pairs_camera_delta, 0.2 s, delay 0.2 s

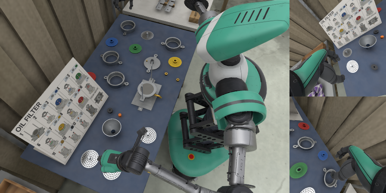R -120 -527 1252, 1 53 85, -100 8 -3, 52, tips 15 12 124, 24 77 125, 6 82 125, -10 40 66, -21 39 59. L -112 254 810, 2 52 85, 96 23 -16, 53, tips 15 -12 124, 24 -79 126, 6 -82 125, -10 -40 66, -22 -39 60. Base. Camera 1810, -1 -52 -85

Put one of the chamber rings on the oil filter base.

R: position x=-29 y=-2 z=+115 rotation rx=+0.2 ry=-2.2 rz=-3.1 grip=-25 thumb thumb_x=+0 thumb_y=+14 thumb_z=+0 index index_x=+0 index_y=-10 index_z=+0 middle middle_x=+0 middle_y=-13 middle_z=+0 ring ring_x=+0 ring_y=+0 ring_z=+0 little little_x=+0 little_y=+0 little_z=+0 | L: position x=-35 y=+44 z=+104 rotation rx=+0.1 ry=+6.2 rz=+11.3 grip=-27 thumb thumb_x=+0 thumb_y=-15 thumb_z=+0 index index_x=+0 index_y=+13 index_z=+0 middle middle_x=+0 middle_y=+13 middle_z=+0 ring ring_x=+0 ring_y=+0 ring_z=+0 little little_x=+1 little_y=+0 little_z=+1 | base forward=+0 left=+0 turn_left=+0.0
